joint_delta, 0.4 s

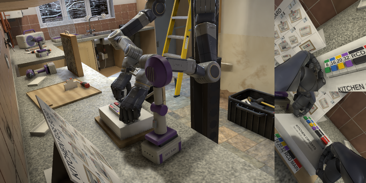R joints -1 61 -89 74 28 -63 65, 501 125 971, 1 1 -100, 93 36 1, 0, tips 18 41 104, 19 53 104, 7 43 70, -10 41 62, -22 40 56. L joints 43 29 -40 85 9 -71 16, 562 322 976, 0 0 -100, -96 -28 0, 0, tips 19 -38 104, 18 -58 107, 6 -44 74, -10 -42 66, -22 -40 59. Torso joints 729. Base. Camera 868 1016 1402, -41 -83 -37, -87 48 -10

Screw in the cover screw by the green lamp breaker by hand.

R497495496491500504499501t500498502i499503503m500500501r500500500l500500500 L499502500498501500500500t498493498i502507498m500500500r500500500l500500500 B500500500
